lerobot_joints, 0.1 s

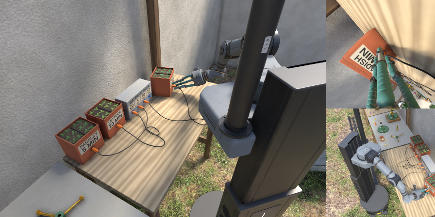R joints 24 -12 110 45 -68 -72 135, 706 93 856, 41 81 -43, -15 -40 -90, 28. Torso joints 930. Base. Camera -386 442 1590, 75 -17 -63, -26 -97 -4
{"j1.pos": 23.8, "j2.pos": -11.6, "j3.pos": 109.8, "j4.pos": 44.8, "j5.pos": -68.5, "j6.pos": -71.9, "j7.pos": 135.3, "grip.pos": 22, "t1.pos": 929.7, "forward.pos": 0.0, "left.pos": 0.0, "turn_left.pos": 0.0}

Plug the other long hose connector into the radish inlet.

{"j1.pos": 24.1, "j2.pos": -11.9, "j3.pos": 109.0, "j4.pos": 46.3, "j5.pos": -67.8, "j6.pos": -71.9, "j7.pos": 134.2, "grip.pos": 26, "t1.pos": 929.7, "forward.pos": 0.0, "left.pos": 0.0, "turn_left.pos": 0.0}
